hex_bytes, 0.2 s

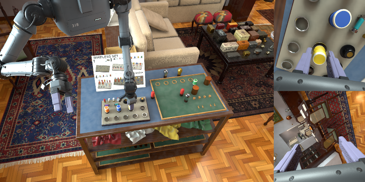R -314 675 488, 24 47 -85, 14 85 51, 94. L -44 1138 855, 0 100 0, -38 0 92, 39. Base. Camera 2030, 0 75 66, 100 0 0

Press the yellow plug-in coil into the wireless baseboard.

80080080080080080000080080080080080080087D800800800
